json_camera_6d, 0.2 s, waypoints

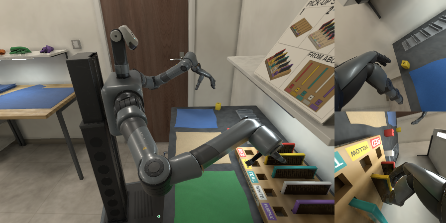R 441 171 733, 74 60 31, 2 -48 88, 45, tips 17 16 123, 26 78 125, 6 78 125, -13 40 67. L 255 -162 1247, 5 89 45, -99 11 -11, 96, tips 17 13 122, 29 -106 123, 6 -107 125, -18 -107 121. Base. Camera 1379, -5 -89 -45
{"right": {"position": [0.441, 0.171, 0.733], "rotation": [-0.674, 0.641, 0.367, 0.025, -0.477, 0.878], "gripper": 0.045, "thumb": [0.017, 0.016, 0.123], "index": [0.026, 0.078, 0.125], "middle": [0.006, 0.078, 0.125], "ring": [-0.013, 0.040, 0.067]}, "left": {"position": [0.255, -0.162, 1.247], "rotation": [0.149, 0.438, -0.887, -0.988, 0.107, -0.113], "gripper": 0.096, "thumb": [0.017, 0.013, 0.122], "index": [0.029, -0.106, 0.123], "middle": [0.006, -0.107, 0.125], "ring": [-0.018, -0.107, 0.121]}, "base": [0.000, 0.000, 0.000]}

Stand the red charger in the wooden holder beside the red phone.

{"right": {"position": [0.416, 0.150, 0.725], "rotation": [-0.667, 0.644, 0.375, 0.039, -0.473, 0.880], "gripper": 0.047, "thumb": [0.017, 0.015, 0.123], "index": [0.027, 0.079, 0.125], "middle": [0.006, 0.079, 0.125], "ring": [-0.013, 0.041, 0.066]}, "left": {"position": [0.255, -0.162, 1.247], "rotation": [0.149, 0.438, -0.887, -0.988, 0.108, -0.113], "gripper": 0.096, "thumb": [0.017, 0.013, 0.122], "index": [0.029, -0.106, 0.124], "middle": [0.006, -0.107, 0.125], "ring": [-0.018, -0.107, 0.121]}, "base": [0.000, 0.000, 0.000]}
